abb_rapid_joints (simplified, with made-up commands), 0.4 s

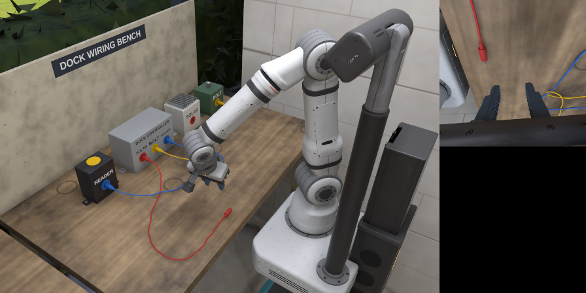R joints -46 3 130 -23 64 140, 323 161 976, 8 -41 -91, 99 17 1, 38. Torso joints 437. Camera -219 873 1761, 48 -65 -58, -81 -59 -1
MoveAbsJ [-46.1,2.7,130.5,-22.8,63.6,140.0], v10, fine, tool0;
g_MoveTo 37.7;
Set_torso [436.7];

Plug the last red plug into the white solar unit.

MoveAbsJ [-54.3,4.1,133.1,-17.3,63.4,151.2], v200, fine, tool0;
